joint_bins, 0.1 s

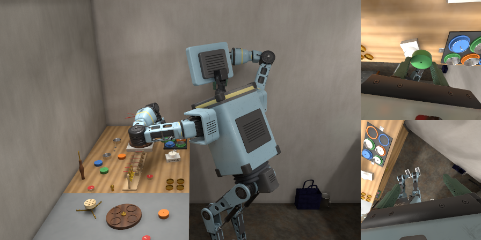R joints 25 137 36 116 144 -89 44, 342 -265 1187, 0 0 -100, 0 -100 0, 110. L joints 106 54 -74 115 108 -99 92, 397 224 934, -32 -17 -93, 49 -87 -1, 52. Torso joints 390. Base. Camera -978 1348 1779, 68 -63 -38, -69 -73 -3

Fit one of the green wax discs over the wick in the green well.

128 128 128 128 128 128 128 255 131 115 123 122 126 133 134 115 128 128 128 128
